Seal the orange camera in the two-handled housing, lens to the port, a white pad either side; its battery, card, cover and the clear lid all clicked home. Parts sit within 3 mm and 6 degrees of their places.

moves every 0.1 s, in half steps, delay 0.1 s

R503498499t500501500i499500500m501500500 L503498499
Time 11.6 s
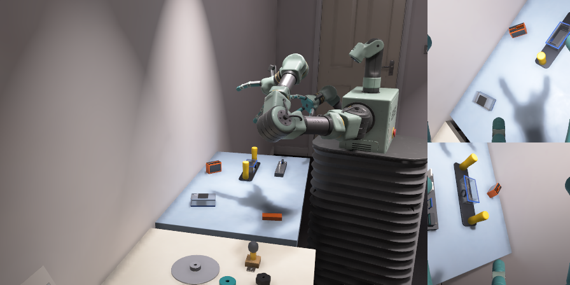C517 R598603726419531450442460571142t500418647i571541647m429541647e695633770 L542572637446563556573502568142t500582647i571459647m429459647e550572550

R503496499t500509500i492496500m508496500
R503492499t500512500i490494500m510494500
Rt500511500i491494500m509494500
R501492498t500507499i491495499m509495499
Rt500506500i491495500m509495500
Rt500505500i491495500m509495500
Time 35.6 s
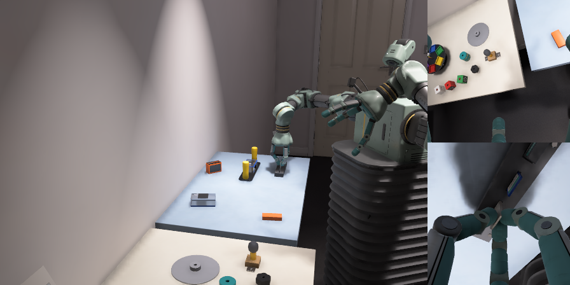C517 R579654692500600500596500473002t500490647i508505646m493505647e616590752 L593572534423563504506502600142t500582647i571459647m429459647e659572476

R502464501
R497450501500506500500
R489444502500516500500i497496498m503495497
R477450506501530503500
R466460511501542506500
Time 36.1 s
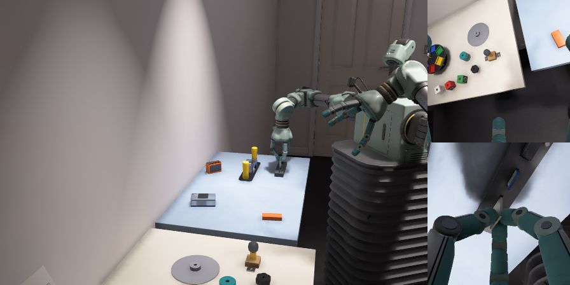C517 R579648693500600500595500469002t500490647i508505646m493505647e616588752 L593572534423563504506502600142t500582647i571459647m429459647e659572476

R457468515502548511500
R453474517502550516500
R455478518503550521500
R456480516503548528500
R461482515502546533500
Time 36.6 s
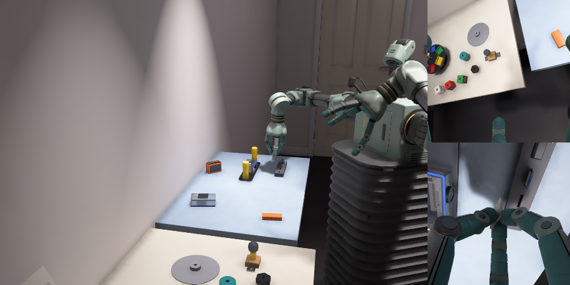C517 R570643696492600503581508442002t500490647i508505646m493505646e615588752 L593572534423563504506502600142t500582647i571459647m429459647e659572476

R462484514503544535500
R465486513502542537500t500506497i498496498m502495498
R465486513500542536500
R465486513497542534500
R465486513493546529500
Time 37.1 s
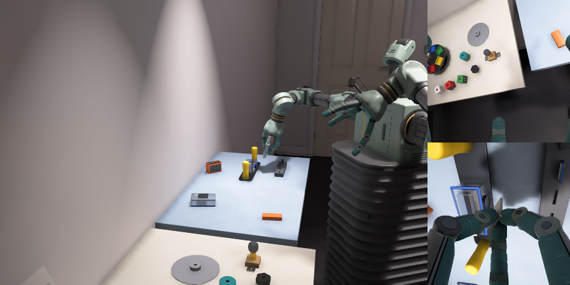C517 R562640698472596509559525423002t500490647i508505646m493505646e616588752 L593572534423563504506502600142t500582647i571459647m429459647e659572476

R462486514488548518500
R462486514484550506500
R462486514482548495500
R465486513480548487500e468502484
R468488512480546480500e463500480
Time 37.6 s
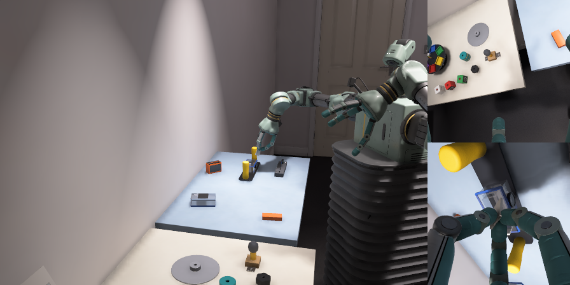C517 R555638701468594511530522407002t500490647i508505646m493505646e615588752 L593572534423563504506502600142t500582647i571459647m429459647e659572476

R469488511482544476500
R472490510483544472500
R473490508484544473500
R476492508487546472500
R477494509488548475500
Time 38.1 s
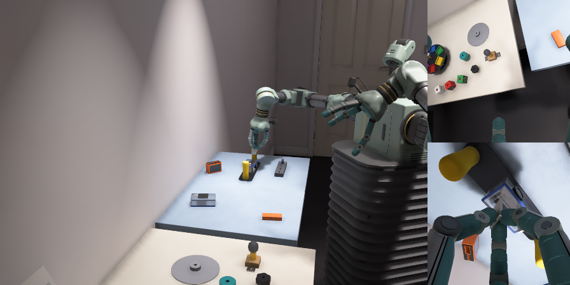C517 R550637703486599507505507400002t500490647i508505646m493505646e609588748 L593572534423563504506502600142t500582647i571459647m429459647e659572476

R480498508491546477500
R483504508492546483500
R487512506495536489500
R493522503499526494500
R499524502
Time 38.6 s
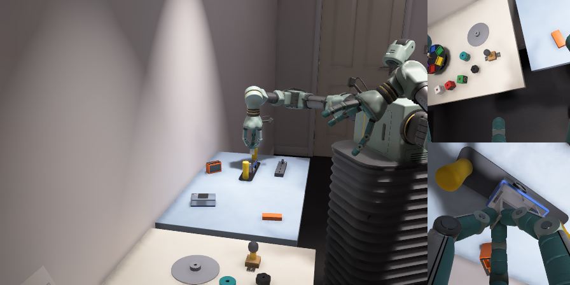C517 R546637705500600503477503403002t500490647i508505646m493505646e603590744 L593572534423563504506502600142t500582647i571459647m429459647e659572476

hold
hold
R503502499t500507497i499496499
hold
hold
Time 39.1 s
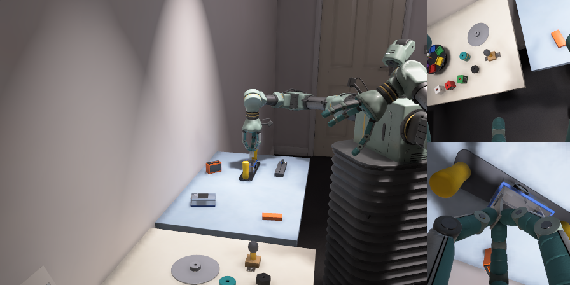C517 R546640705501600503473503404002t500490647i508505646m493505646e602591744 L593572534423563504506502600142t500582647i571459647m429459647e659572476

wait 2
R501500498500498500500
R501504498501498498500
R501508498
R501512498
R503514499
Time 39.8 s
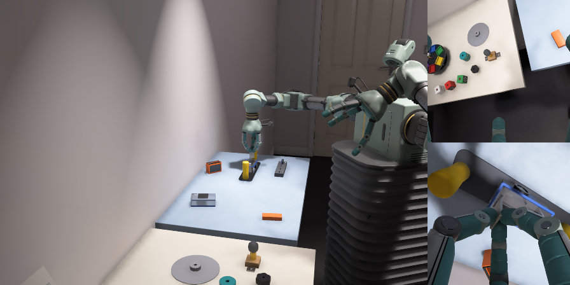C517 R546642705501600504474504403002t500490647i508505646m493505646e602591744 L593572534423563504506502600142t500582647i571459647m429459647e659572476

R503514499
R503512499
R503512499
R503514499
R503514499
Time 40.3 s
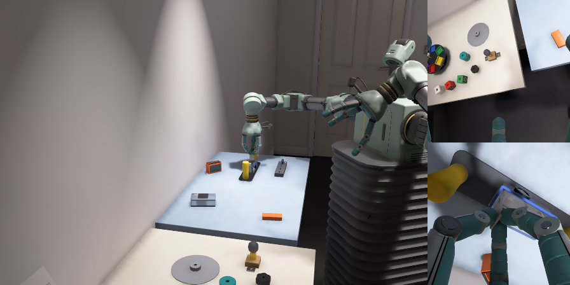C517 R546645704502600504474504404002t500490647i508505646m493505646e602592744 L593572534423563504506502600142t500582647i571459647m429459647e659572476

R503514499
R501514498
R500514500
R502514501
R502514501
